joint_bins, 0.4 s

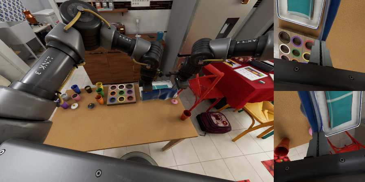R joints 113 22 -122 102 -57 5 -116, 578 -173 183, 22 6 -97, 94 26 22, 2. L joints 110 -1 -113 97 -69 5 113, 525 19 182, 22 5 -98, -94 -26 -22, 2. Torso joints 742. Base. Camera 127 10 634, 64 10 -76, 15 -99 0

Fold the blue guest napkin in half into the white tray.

128 129 128 128 128 128 127 0 128 127 128 127 128 128 129 0 128 128 128 128
